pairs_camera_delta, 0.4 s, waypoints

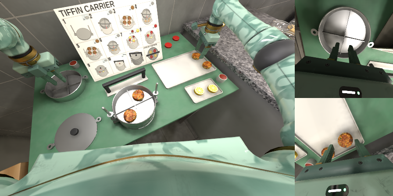R 308 -271 580, 0 47 88, -8 -88 47, 66. L -405 -79 448, 0 46 89, 90 -39 20, 29. Base. Camera 436, 0 -46 -89

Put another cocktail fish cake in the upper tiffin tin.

R: position x=+3 y=-3 z=+8 rotation rx=+0.5 ry=+0.9 rz=+0.8 | L: position x=+0 y=+0 z=+0 | base forward=+0 left=+0 turn_left=+0.0
